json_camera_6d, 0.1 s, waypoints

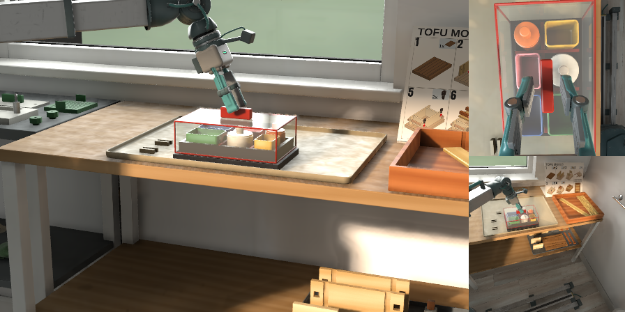R 2 -115 1703, 41 91 9, -36 25 -90, 34. Base. Camera 467, 0 -96 -27
{"arm": {"position": [0.002, -0.115, 1.703], "rotation": [0.839, -0.334, -0.429, -0.361, 0.247, -0.899], "gripper": 0.034}, "base": [0.000, 0.000, 0.000]}

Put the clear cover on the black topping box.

{"arm": {"position": [-0.003, -0.146, 1.693], "rotation": [0.839, -0.336, -0.428, -0.357, 0.252, -0.899], "gripper": 0.034}, "base": [0.000, 0.000, 0.000]}
